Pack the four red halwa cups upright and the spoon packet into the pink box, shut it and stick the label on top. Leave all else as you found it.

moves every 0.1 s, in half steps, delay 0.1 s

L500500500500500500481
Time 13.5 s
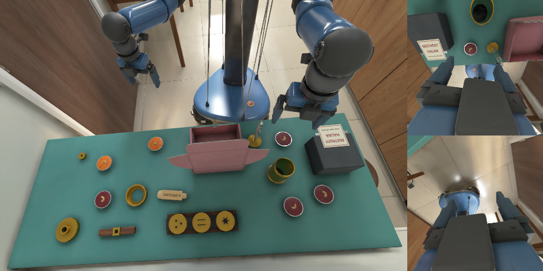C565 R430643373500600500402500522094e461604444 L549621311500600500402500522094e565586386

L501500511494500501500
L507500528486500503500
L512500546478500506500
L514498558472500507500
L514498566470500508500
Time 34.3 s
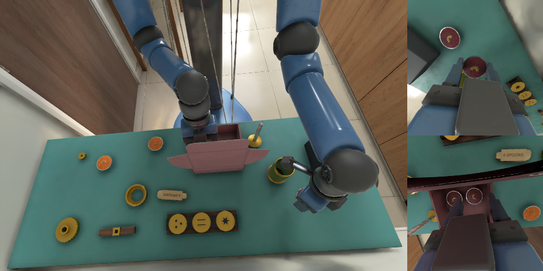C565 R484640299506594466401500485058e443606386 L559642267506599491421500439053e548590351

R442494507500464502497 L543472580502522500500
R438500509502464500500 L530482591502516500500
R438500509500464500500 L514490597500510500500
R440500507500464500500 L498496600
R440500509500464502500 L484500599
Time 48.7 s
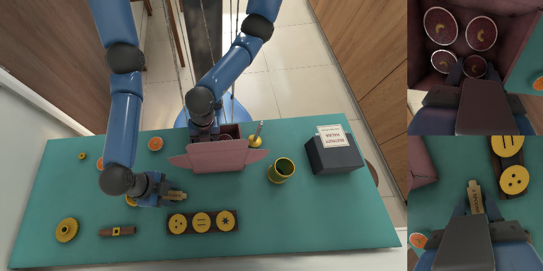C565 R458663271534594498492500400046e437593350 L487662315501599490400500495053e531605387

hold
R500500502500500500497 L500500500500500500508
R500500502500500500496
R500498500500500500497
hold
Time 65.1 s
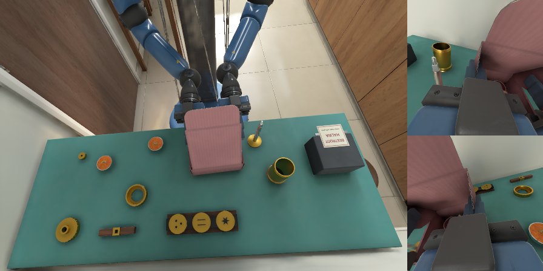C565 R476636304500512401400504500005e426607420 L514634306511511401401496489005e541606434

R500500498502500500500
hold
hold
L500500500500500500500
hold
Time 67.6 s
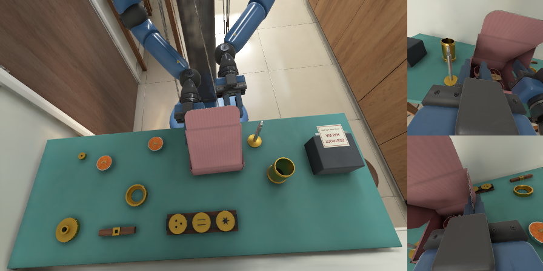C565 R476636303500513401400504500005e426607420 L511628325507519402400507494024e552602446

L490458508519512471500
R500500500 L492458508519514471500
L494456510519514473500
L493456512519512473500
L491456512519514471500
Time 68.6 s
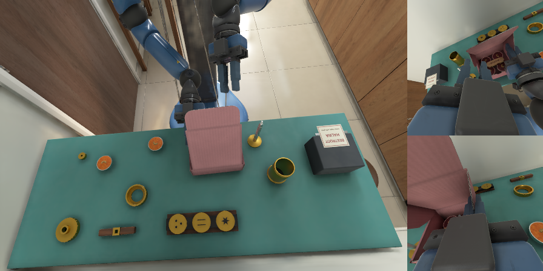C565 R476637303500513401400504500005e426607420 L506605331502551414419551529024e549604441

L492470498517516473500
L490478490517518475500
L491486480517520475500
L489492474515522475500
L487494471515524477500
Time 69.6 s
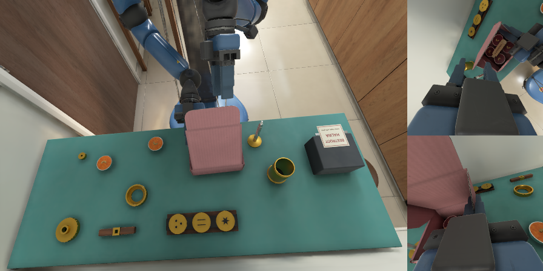C565 R476637303500513401400504500005e426607420 L500599318500575434471563572044e529606411

L489496472515524477500
L491504468513522481500
L494518462511516484500
L497532472507510488500
L498540494
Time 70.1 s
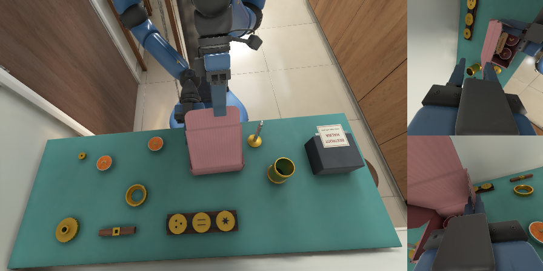C565 R476637303501513401400504500005e426607420 L498603309503582443495557582044e524604400

L499546514
L499552524500500500500
L499558520
L500562508
L500558496
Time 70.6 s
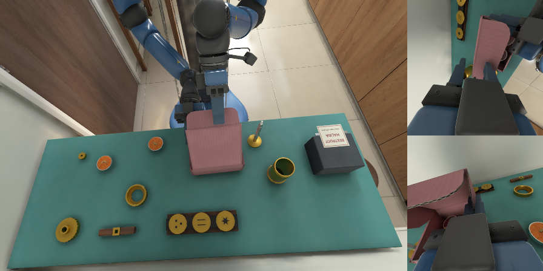C565 R476637303500512401400504500005e426607420 L498617313503582443495558582044e529606409

L501550488
L501532488
L502514494
hold
hold
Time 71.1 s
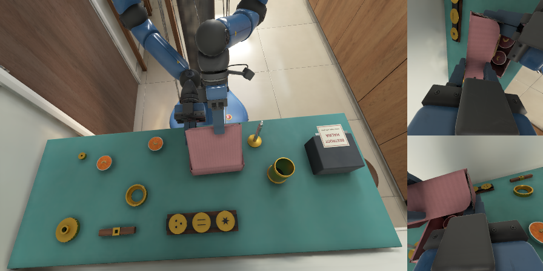C565 R476637303500513401400504500005e426607420 L498625311503582443495557582044e529606411

hold
R500498500500500500519
hold
hold
hold
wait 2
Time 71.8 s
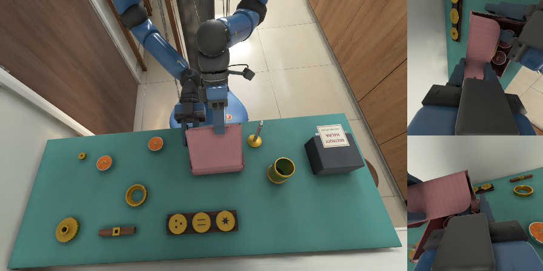C565 R476636303500513401400504500024e426607420 L498625311503582443495557582045e530606411

R501500516
R500496544
R497490568
R492488584502500500500
R473492567512500503500
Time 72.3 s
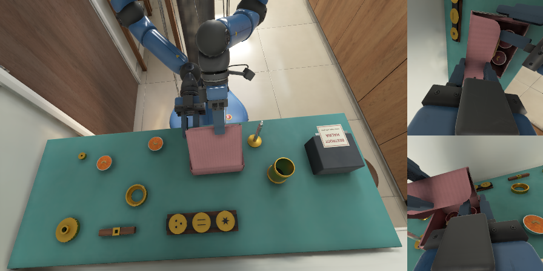C565 R476635314500513401400504500024e417606427 L498625311503582443495557582044e530606411

R445498532526502503500
R428500507534502503500
R424500499536500502500
R430502495536498500476
R442502491534496499500
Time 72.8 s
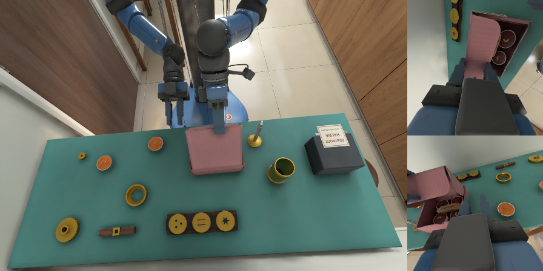C565 R459635321500540408400502501024e413603440 L498624311503582443495557582045e530606411

R461504484532492495500
R481508473530488491500
R498508464529486487500
R508508458529484483500
R514510457527482481500
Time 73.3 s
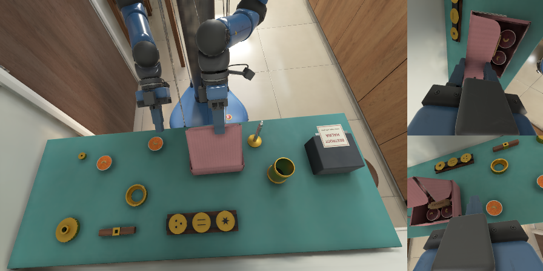C565 R452636313515566426401513491000e424606433 L498624311503582443495557582045e530606411

R516510457527480479500
R516508457527480479500
R514506457525482481500
R514506457525482481500
R514506457527482481500
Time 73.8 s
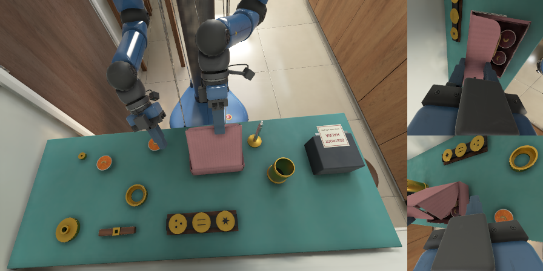C565 R456639302538576447408533481000e428607409 L498624311503582443495557582045e530606411

R512506458527482481500
R512506458527482481500
R512504458527482481500
R512502458527482481500
R512502458525482481500
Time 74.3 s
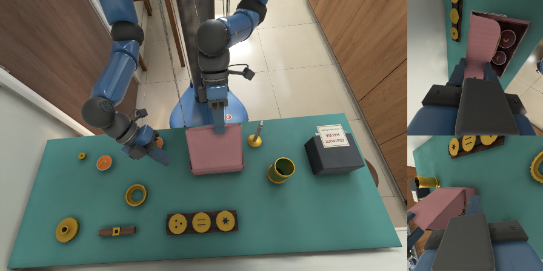C565 R459640290559577475420555476000e426600381 L498624311503582443495557582045e530606411

R512502458525482481500
R518506463525484483500
R531512471521486487500
R553520486514490491500
R574528499508496494500
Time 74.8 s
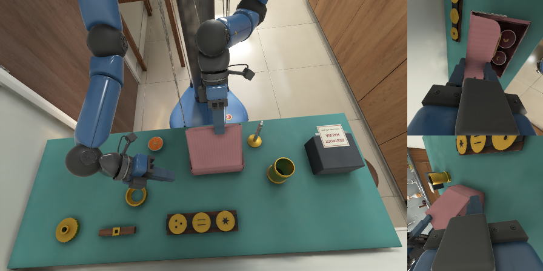C565 R468643279574568503434572479000e426583355 L498625311503582443495557582044e530606411

R582534508 L500500500
R578534511
R564530513
R544530512500500500500
R532528511
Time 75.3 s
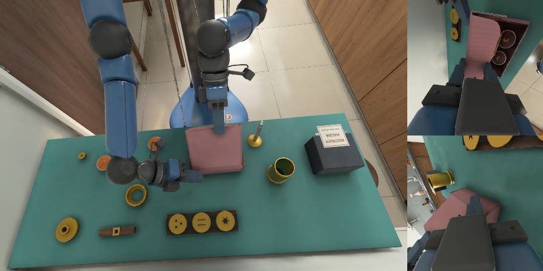C565 R486651282574567504435573479000e435579352 L498625311503582443495557582045e529606411

R528526511
R520520509
R508508504
hold
hold
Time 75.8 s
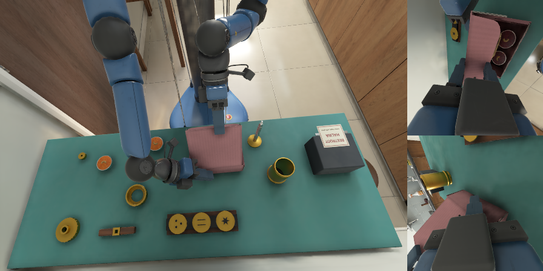C565 R491656284574567504435573479000e437577351 L498625311503582443495557582044e529606411

hold
L499520514
L499542526
L499552530
L499556528
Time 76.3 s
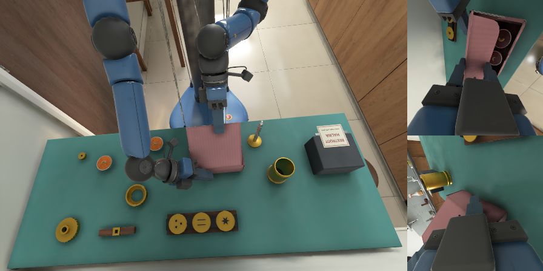C565 R491656284574567504435573479000e437577351 L498632315503582443495557582045e532607416

L497558522
L499556516500500500497
L499544518
L499532520
L499530518
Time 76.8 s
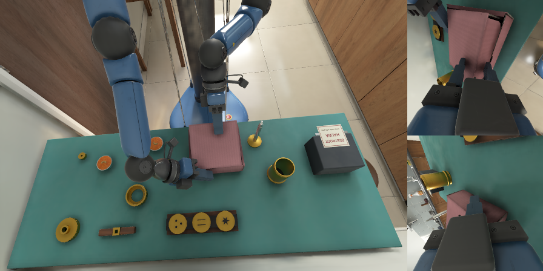C565 R491656284574567504435573479000e437577351 L498646321503582442495558581041e536607423

L499530514
L500540510502500500503
L500540500
L500520498
hold
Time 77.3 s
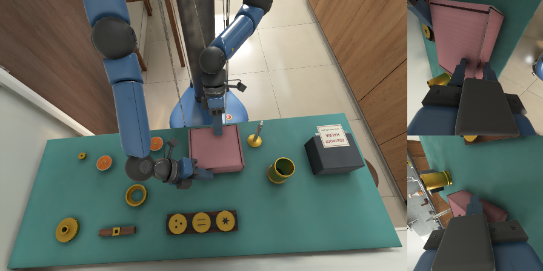C565 R491656284574567504435573479000e437577351 L498653322503582442495558581044e537607425

hold
hold
hold
hold
L500474500
R500496500 L500444500
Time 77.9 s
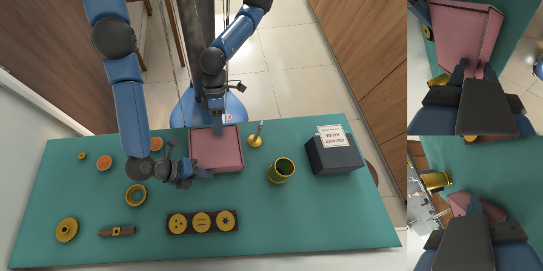C565 R491656284574567504435573479000e437577351 L498651323504582443495558582044e537607425

R494474494 L498418498
R488452489500498502500 L500406500
R486446503496496504500 L500412502
R485450519494494508500 L500424500
R485454529494492510500 L506430500500500500488
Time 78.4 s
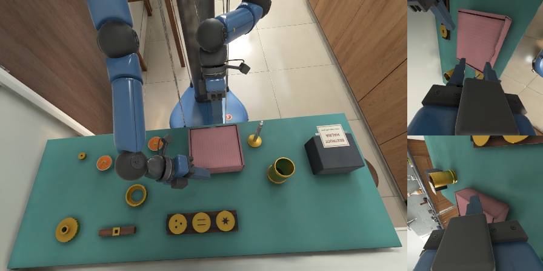C565 R488645285572570504433570476000e435586359 L498628323503582443495557582044e534607421

R487460529494492510500 L528440501498500500500
R491472530494494510500 L552454500494500500500
R495484518 L578476501492500500500
L598492502490500500500
L604498503490500500500
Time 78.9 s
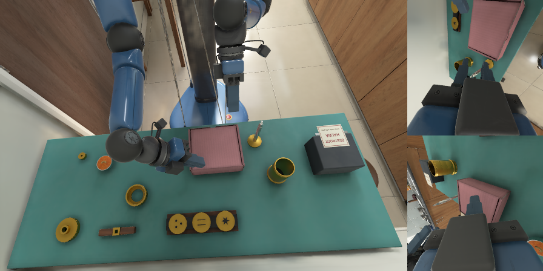C565 R485638290567574504430565470000e435591367 L517618323503578438496562578032e537607427

L602498502490500498500
R500500500 L602498502490500498500
L602498502488498499500
L602498502488498499500
L604498505490500498500
